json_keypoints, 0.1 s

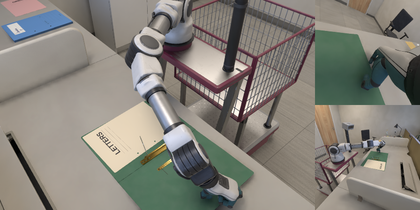R 663 546 764, 5 -5 -100, -72 69 -7, 25, tips 16 19 107, 16 74 107, 6 43 74, -10 40 66. Camera 1065 768 1555, -45 -57 -68, -78 63 -1
{"arm": {"points": [656.8, 552.1, 883.2, 679.3, 530.5, 765.2, 647.1, 561.6, 761.9], "thumb": [15.8, 19.1, 106.9], "index": [16.4, 74.4, 107.2], "middle": [6.0, 43.5, 74.4], "ring": [-9.8, 40.2, 65.9]}}

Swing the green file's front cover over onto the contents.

{"arm": {"points": [656.6, 551.4, 891.0, 679.2, 529.7, 773.0, 646.9, 560.9, 769.7], "thumb": [15.8, 19.0, 106.9], "index": [16.2, 73.9, 106.9], "middle": [5.7, 43.6, 74.0], "ring": [-9.8, 40.3, 65.4]}}
